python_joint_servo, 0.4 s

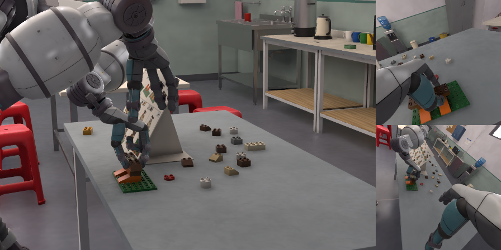R joints -16 58 61 123 -78 90 142, 384 -538 295, 1 0 -100, 66 75 0, 119, tips 21 -14 152, 30 130 154, 6 130 155. L joints 103 14 -120 133 23 -87 139, 417 -141 63, 1 -27 -96, -100 -1 0, 12, tips 22 -35 153, 24 -81 155, 9 -55 79. Torso joints 495. Base. Camera 110 -1824 554, 26 94 -22, 96 -27 -2
right.servo_j([-0.285, 1.013, 1.067, 2.139, -1.362, 1.568, 2.481])
right.gripper.move(0.119)
right.move_thumb(0.021, -0.014, 0.152)
right.move_index(0.030, 0.130, 0.154)
right.move_middle(0.006, 0.130, 0.155)
left.servo_j([1.792, 0.240, -2.099, 2.317, 0.404, -1.521, 2.420])
left.gripper.move(0.012)
left.move_thumb(0.022, -0.035, 0.153)
left.move_index(0.024, -0.081, 0.155)
left.move_middle(0.009, -0.055, 0.079)
torso.move(0.495)
base.move(0.000, 0.000, 0.000)

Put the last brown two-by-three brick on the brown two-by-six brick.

right.servo_j([-0.284, 1.013, 1.069, 2.140, -1.361, 1.569, 2.482])
left.servo_j([1.789, 0.239, -2.096, 2.317, 0.410, -1.523, 2.414])
left.gripper.move(0.015)
left.move_thumb(0.023, -0.033, 0.153)
left.move_index(0.024, -0.082, 0.155)
left.move_middle(0.009, -0.056, 0.080)
